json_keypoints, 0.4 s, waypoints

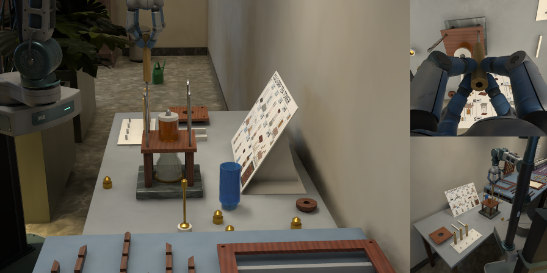R 500 105 1144, 0 0 -100, 27 96 0, 15, tips 0 -16 156, 17 0 157, 0 17 157, -16 0 157. Base. Camera 1479 -1173 1459, -49 80 -35, 85 52 0
{"arm": {"points": [500.0, 104.3, 1264.2, 495.4, 87.7, 1144.2, 504.7, 121.3, 1144.2], "thumb": [0.0, -16.5, 156.2], "index": [17.3, 0.0, 156.8], "middle": [0.0, 17.4, 156.9], "ring": [-16.3, 0.0, 157.0]}, "base": [0.0, 0.0, 0.000]}

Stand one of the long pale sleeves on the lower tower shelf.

{"arm": {"points": [500.1, 104.4, 1255.6, 497.5, 94.9, 1135.6, 502.8, 114.3, 1135.7], "thumb": [0.0, -5.9, 150.9], "index": [-0.7, -2.0, 146.8], "middle": [0.0, -1.6, 146.9], "ring": [2.7, -2.0, 147.0]}}
